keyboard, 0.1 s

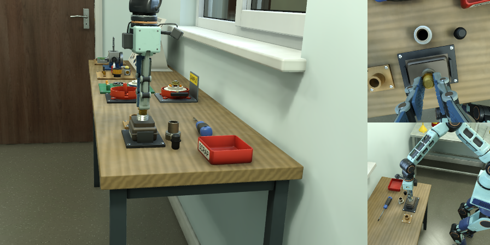R -93 235 1053, 0 100 -1, 32 -1 -95, 19. Base. Camera 1139, 1 26 96, 100 -4 0

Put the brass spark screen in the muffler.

> f5 x4
